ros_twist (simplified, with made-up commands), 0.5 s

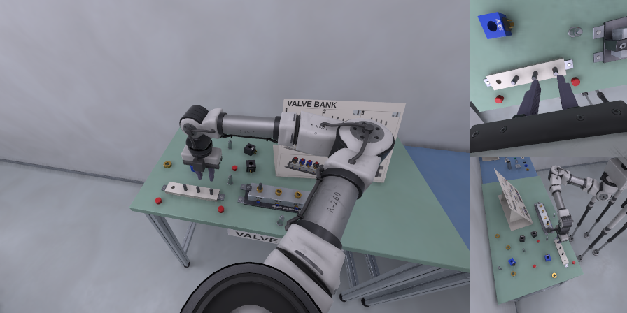R 619 187 104, 0 0 -100, 1 -100 0, 30. Base. Camera 249 15 614, 68 13 -72, 19 -98 0

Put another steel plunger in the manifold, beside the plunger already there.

twist: {linear: {x: -0.020, y: 0.154, z: -0.026}, angular: {x: 0.00, y: 0.00, z: 0.00}}
gripper: {position: 0.030}
cmd_vel: {linear: {x: 0.000, y: 0.000}, angular: {z: 0.000}}
